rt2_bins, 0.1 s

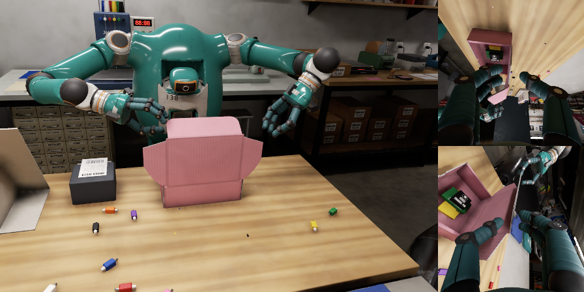R 535 -117 249, 26 92 -30, 38 19 91, 25, tips 0 -22 145, 12 21 146, -12 21 147. L 571 196 234, 3 -57 -82, 100 8 -2, 28, tips 0 23 145, 12 -22 146, -12 -22 147. Base. Camera 1342 -166 564, -87 23 -43, 23 97 5

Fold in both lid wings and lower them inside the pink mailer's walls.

0 127 119 130 121 115 140 200 128 127 128 128 128 128 128 128 128 128 128 128 128 128 128 199 128 128 128 128 128 128 128 128 128 128 128 128
